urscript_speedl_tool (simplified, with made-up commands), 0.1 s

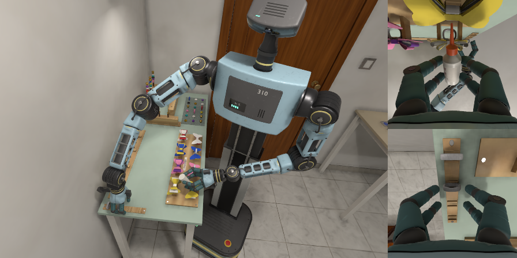R -268 931 518, 0 100 0, 7 0 100, 45, tips 18 -31 131, 19 31 131, -19 30 131, -19 -30 131. L 23 847 610, -95 31 0, 0 0 -100, 27, tips 19 21 131, 19 -22 131, -19 -22 131, -19 21 131. Base. Camera 963, 4 65 76, 100 -7 0

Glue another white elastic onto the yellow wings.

right: speedl(in_tool([0.005, -0.003, 0.007, 0.00, 0.00, 0.00]), a=5)
right: rq_move(153)
right: set_thumb([0.000, 0.000, 0.000])
right: set_index([0.000, 0.000, 0.000])
right: set_middle([0.000, 0.000, 0.000])
right: set_ring([0.000, 0.000, 0.000])
left: speedl(in_tool([-0.003, 0.001, -0.004, 0.00, 0.00, 0.00]), a=5)
left: rq_move(226)
left: set_thumb([0.000, 0.000, 0.000])
left: set_index([0.000, 0.000, 0.000])
left: set_middle([0.000, 0.000, 0.000])
left: set_ring([0.000, 0.000, 0.000])
set_base([0.000, 0.000, 0.00])
